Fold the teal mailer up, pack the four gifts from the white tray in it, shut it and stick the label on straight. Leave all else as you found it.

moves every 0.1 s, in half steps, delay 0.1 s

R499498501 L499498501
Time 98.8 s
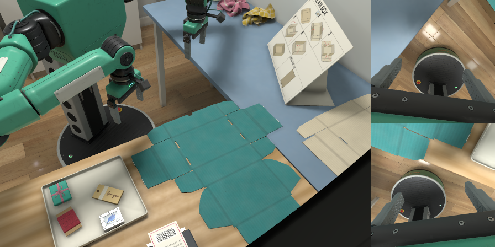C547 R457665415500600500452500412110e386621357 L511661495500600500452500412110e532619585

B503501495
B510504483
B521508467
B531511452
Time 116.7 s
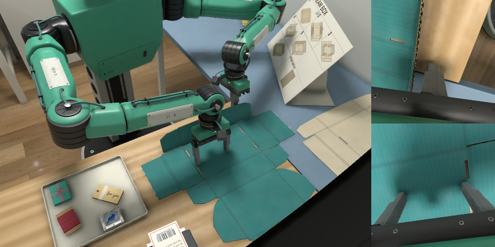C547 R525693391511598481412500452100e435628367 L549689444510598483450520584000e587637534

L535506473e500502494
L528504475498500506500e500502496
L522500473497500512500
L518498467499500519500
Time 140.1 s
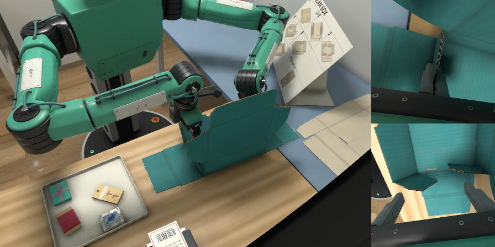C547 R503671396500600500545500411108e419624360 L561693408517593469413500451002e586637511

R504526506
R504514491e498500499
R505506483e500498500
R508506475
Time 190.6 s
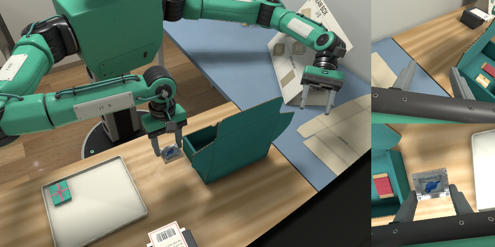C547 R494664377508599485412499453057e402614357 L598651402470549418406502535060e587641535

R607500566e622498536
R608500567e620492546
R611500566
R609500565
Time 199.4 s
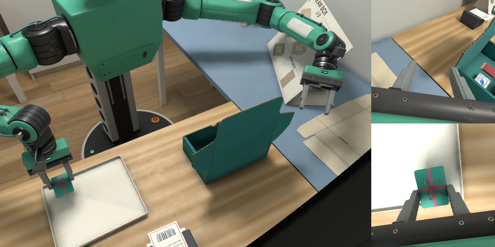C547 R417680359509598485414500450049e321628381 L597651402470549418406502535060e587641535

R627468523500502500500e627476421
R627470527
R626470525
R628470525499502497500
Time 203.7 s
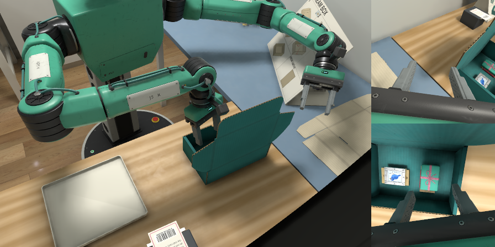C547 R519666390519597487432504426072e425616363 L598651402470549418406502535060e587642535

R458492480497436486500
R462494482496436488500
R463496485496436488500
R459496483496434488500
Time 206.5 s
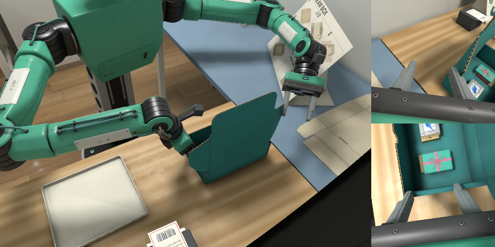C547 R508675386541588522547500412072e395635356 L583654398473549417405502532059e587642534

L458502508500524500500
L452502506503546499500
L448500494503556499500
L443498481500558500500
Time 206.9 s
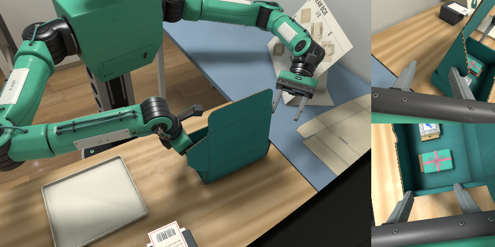C547 R508675386541588522547500412072e395635356 L574654400456549425414502552059e587644533

L441498471500560500500
L443498470501558498500e486504394
L448498469501546498500e484496402
L454498474500534500497e484496424
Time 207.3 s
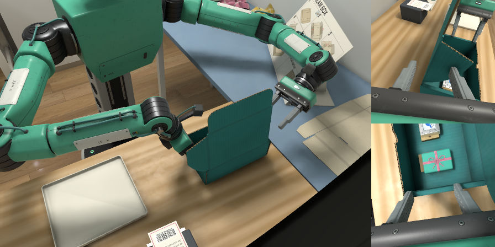C547 R508675386541588522547500412072e395635356 L563654395430550449442503582060e585647514

L468498478500518500500
L480498481500506500497
L491498481
L498500480500500500497
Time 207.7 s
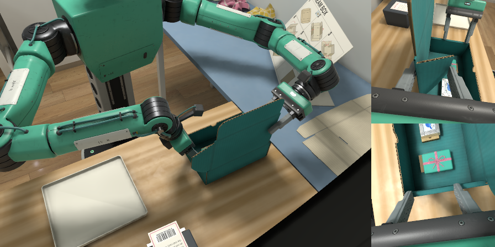C547 R508675386541588522547500412072e395635356 L558654390424550457452502588054e583646504

L502500486
L500498494501498498497
hold
L498498499500500500497
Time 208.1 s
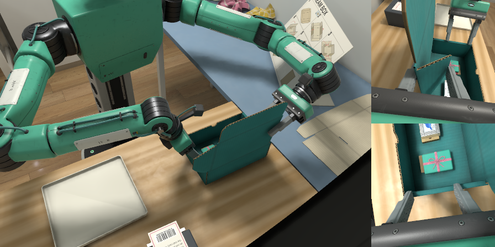C547 R508675386542588522547500412072e395635356 L558654388425550457452503588048e582646501

hold
L498500499500500500497
hold
L498500499500500500497
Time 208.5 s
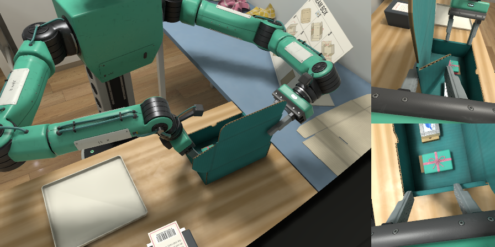C547 R508675386542588522547500412072e395635356 L558654388424550458452502588042e582646501

hold
L499500497500500500497
hold
L498500499500498500497
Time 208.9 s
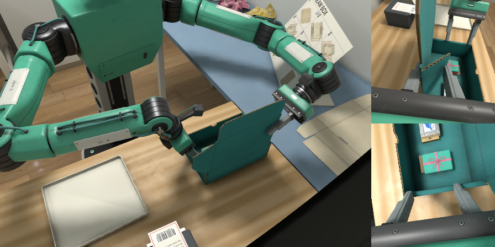C547 R508675386542588522547500412072e395635356 L558654388424550458453502588037e582646501

hold
L498500499500500500497
hold
L498498499500500500497
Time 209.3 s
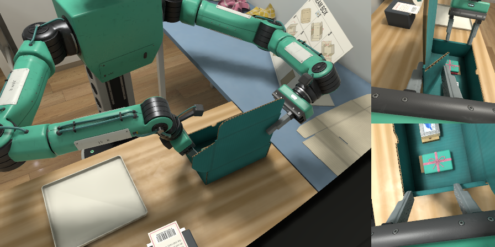C547 R508675386542588522547500412072e395635356 L558654388424550458452502588031e582646501

hold
L498498499500500500497
hold
L498500499498500499497
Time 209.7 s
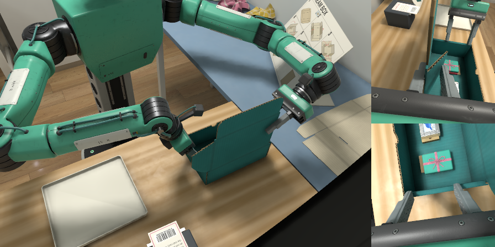C547 R508675386542588522547500412072e395635356 L558654388424550458452502588026e582646501

hold
L498500499500498500497
hold
L498500499501500498497
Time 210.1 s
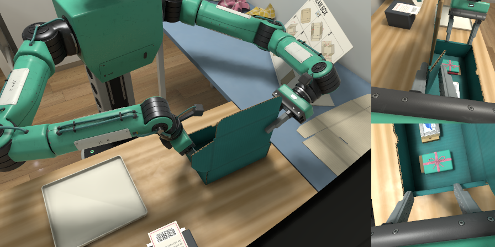C547 R508675386542588522547500412072e395635356 L558654388425550457452503588020e582646501

hold
L498500499500500500497
hold
L498498499500500500497
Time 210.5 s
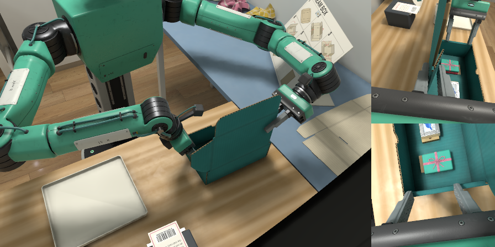C547 R508675386542588522547500412072e395635356 L558654388425550457452503588015e582646501

hold
L498498499500500500497
hold
L498500499500498500497
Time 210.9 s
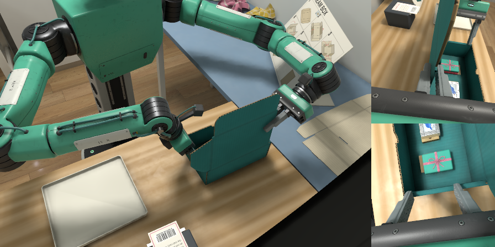C547 R508675386542588522547500412072e395635356 L558654388424550458452503588010e582646501

hold
hold
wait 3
L495500511500500500500
L497500527500500500540
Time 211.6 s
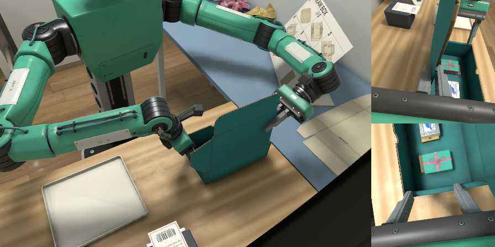C547 R508675386542588522547500412072e395635356 L558654388424550458453503588008e582646501

L520500545500500500540
L548500557502500501540e512494548
R497510501 L568500555502500501520
R496494498497502503500 L572502552503500497514
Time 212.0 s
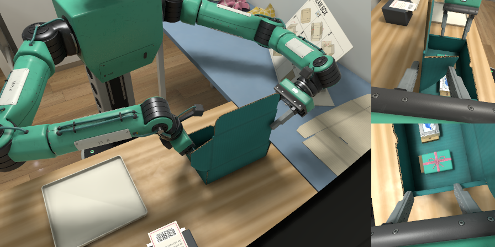C547 R508675386542588523547500412072e395635356 L562654396424550458453503588059e584647508

R483478493 L544518555511500483500
R468462484499504497497e468476498 L511534561523500466500
R454450474504518486500e434484498 L484542558527500457500
R448444463507536473497 L473548549528500453500e506470526
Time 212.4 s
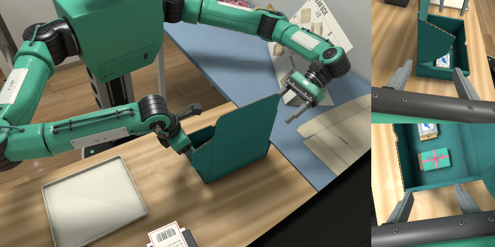C547 R505671384541589521546500411070e392633355 L572658408431562462453501588073e586643517

R446446453510544465500 L464552535526500453500e504470512
R450446449511544463497 L455550525523500455500e502472496
R465456440508540466500 L452538506516500472500
R481460427502538468496 L457518489
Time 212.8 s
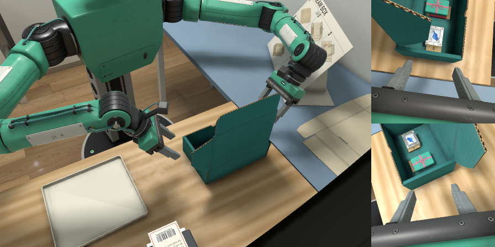C547 R495660375564576511518499402064e369632357 L565669416456587476453500588073e587638521

R499468415498538469500 L468512484
R509476406495536470500 L480514490
R514476404495536472500 L491518496
R517480407496534474500 L496520500
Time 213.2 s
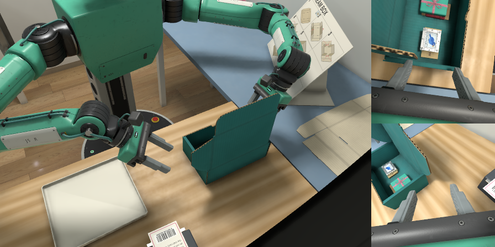C547 R494653358580559491491498400060e358635360 L558673414460589479453500588073e587638517

R537496442496522483500 L499524502
R560514482 L503526503
R566514514 L503522503
R555508530
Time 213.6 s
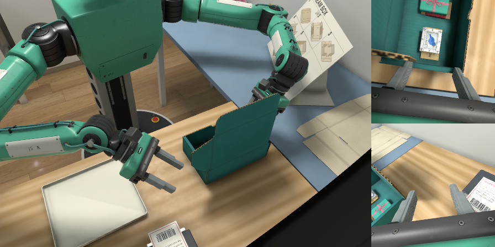C547 R501652345584549477475498403060e364639359 L558676413460589478453500588072e587640517

R532502537
R509500541e510498498
R496500540501500498500 L501522503
R498500540
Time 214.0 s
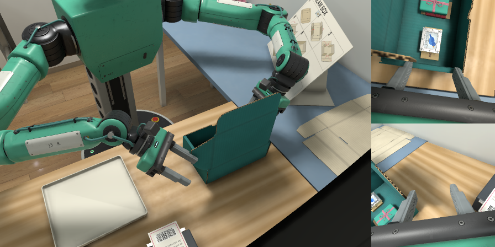C547 R508653351584549477475498403059e371640357 L558676413459589478453500588072e587640518

R503504540
R510502539499496502500
R517504542499476502500
R523504544499454502500
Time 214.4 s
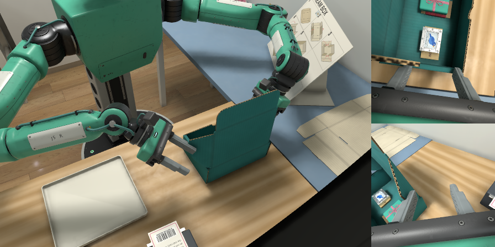C547 R507653359585548478476498403059e371641357 L558676414459589478453500588072e587640518

R533502540499444502500
R546498535499444502500
R554500531499444502500
R556500528499444502500
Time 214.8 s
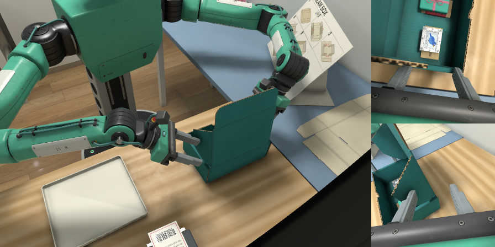C547 R514653367587549509511497401059e375638356 L558676414459589478453500588072e587640518

R551500528500452500500
R546498526500466500497
R534498517500482500500
R527500507500494500497 L497522501
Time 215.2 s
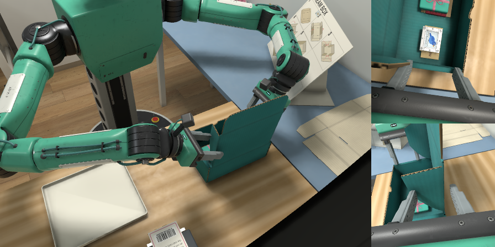C547 R524653372579550537544497410057e391644356 L559676414459589478453500588072e587640518

R521500496
R518500488500502500497
hold
R503500497500502500497
